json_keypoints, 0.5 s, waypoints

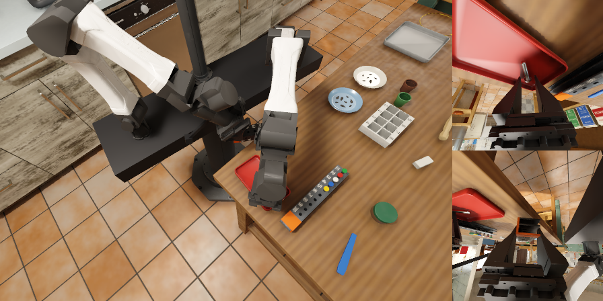R 274 -50 883, 27 63 -73, -91 40 1, 40. L 466 -88 838, 27 -26 -93, 73 69 2, 27. Camera 591 -253 1468, -43 21 -88, 55 83 -7
{"right": {"points": [241.6, -125.4, 971.2, 301.2, -62.4, 883.0, 246.3, -38.2, 883.5]}, "left": {"points": [434.2, -56.2, 949.7, 483.5, -71.3, 838.7, 449.1, -103.8, 838.0]}}

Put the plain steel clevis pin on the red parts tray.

{"right": {"points": [241.6, -125.3, 971.1, 296.8, -60.4, 883.0, 251.1, -40.2, 883.5]}, "left": {"points": [432.8, -54.8, 951.5, 480.8, -68.6, 839.8, 446.4, -101.1, 839.1]}}
